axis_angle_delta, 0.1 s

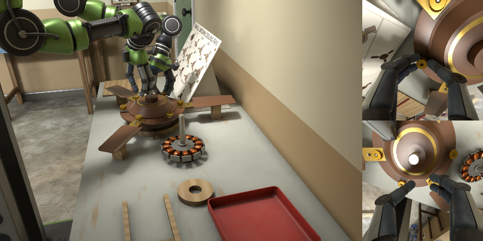R 392 -7 151, 2 -5 -100, 52 -85 6, 29, tips 0 -24 145, 12 22 147, -12 22 147. L 486 107 86, 5 3 -100, -84 -55 -6, 16, tips 0 18 145, 12 -14 147, -12 -17 146. Base. Camera 312 -995 526, 19 87 -45, 97 -23 -4

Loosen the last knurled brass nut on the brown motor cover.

right position: 3.8 -2.5 0.1; rotation: 0.01 -0.01 -1.00 35.0; gripper: 2.9; thumb: 0.0 0.1 -0.1; index: 0.0 0.0 0.0; middle: 0.0 0.0 0.0
left position: 0.0 -0.1 0.0; rotation: 0.00 0.00 1.00 37.0; gripper: 0.0; thumb: 0.0 -1.8 -0.8; index: 0.0 1.1 -0.5; middle: 0.0 1.5 -0.5
base: 0.0 0.0 0.0
